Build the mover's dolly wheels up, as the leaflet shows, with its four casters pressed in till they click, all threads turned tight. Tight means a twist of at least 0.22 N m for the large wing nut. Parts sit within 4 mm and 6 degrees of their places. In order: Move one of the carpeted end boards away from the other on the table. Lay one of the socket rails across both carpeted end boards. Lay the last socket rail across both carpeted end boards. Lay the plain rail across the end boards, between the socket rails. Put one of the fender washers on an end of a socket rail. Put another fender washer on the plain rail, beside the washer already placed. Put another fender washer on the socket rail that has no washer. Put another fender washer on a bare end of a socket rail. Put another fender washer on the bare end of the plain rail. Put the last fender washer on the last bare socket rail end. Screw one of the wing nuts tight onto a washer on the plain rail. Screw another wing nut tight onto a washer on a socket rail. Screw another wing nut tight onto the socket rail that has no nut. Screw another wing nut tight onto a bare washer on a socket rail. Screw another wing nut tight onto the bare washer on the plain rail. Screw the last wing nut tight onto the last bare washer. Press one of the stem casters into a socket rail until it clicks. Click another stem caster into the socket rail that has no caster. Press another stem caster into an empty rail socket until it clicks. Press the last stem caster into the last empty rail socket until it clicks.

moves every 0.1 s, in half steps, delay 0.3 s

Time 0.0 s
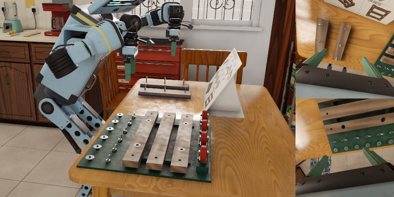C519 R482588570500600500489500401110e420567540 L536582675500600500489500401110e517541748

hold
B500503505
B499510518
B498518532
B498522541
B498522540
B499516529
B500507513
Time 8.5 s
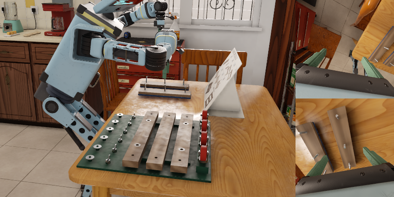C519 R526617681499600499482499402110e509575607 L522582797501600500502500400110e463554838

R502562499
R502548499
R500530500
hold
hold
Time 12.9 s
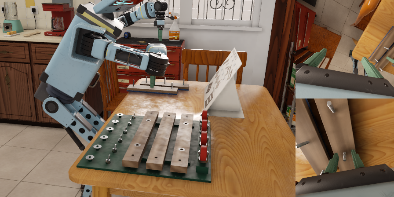C519 R508638698500600500482500402040e511586621 L522582797501600500502500400110e463554838

R500500500500502500460
hold
hold
hold
hold
hold
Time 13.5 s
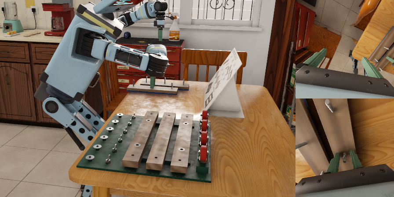C519 R508639698500600500481499402026e511587621 L522582796501600500502500400110e463554838

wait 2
R500488500
R500474496
R500460484
R501454465e499470464
R502462437e489470435
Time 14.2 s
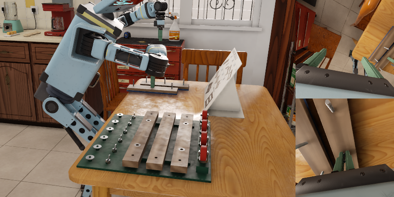C519 R508638697499600500481499402007e511586621 L522582796501600500502500400110e463554838

R501478410
R501494397500500500500
R502500392
R504504391500500500500
R503504389
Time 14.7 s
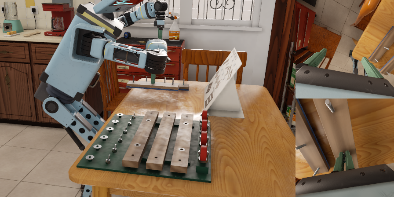C519 R508629685500600500481500402007e509580608 L522582797501600500502500400110e463554838

R503504389500500500500e424484403
R502504392e419480410
R502504392e413482420
R502506392e408486427
R502512403e415488441
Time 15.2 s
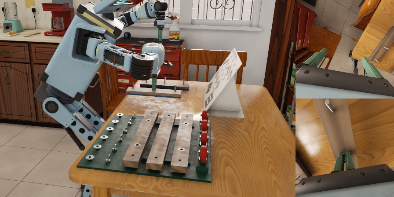C519 R509630655500600501481501402007e491579580 L522582796501600500502500400110e463554838

R501520419e431490458
R502522449e457498476
R501520477e481500490
R501512493
hold
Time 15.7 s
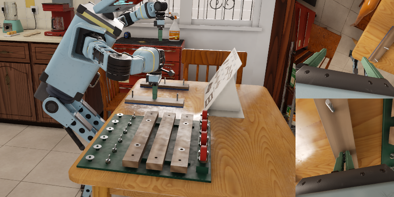C519 R509634629500600501481501402007e469575563 L522582796501600500502500400110e463554838

hold
hold
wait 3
R500502500
R500506500500498500500
R501508502
